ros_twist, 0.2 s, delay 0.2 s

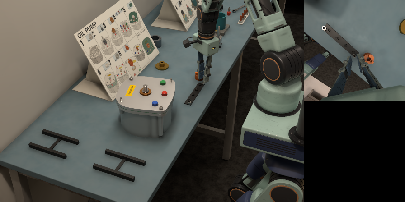R 369 -278 47, 0 0 -100, 85 -53 0, 21. Base. Camera -125 1283 1101, 34 -73 -59, -91 -42 -1

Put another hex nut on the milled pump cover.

twist: {linear: {x: 0.000, y: 0.001, z: -0.034}, angular: {x: 0.00, y: 0.00, z: 0.00}}
gripper: {position: 0.021}
cmd_vel: {linear: {x: 0.000, y: 0.000}, angular: {z: 0.00}}
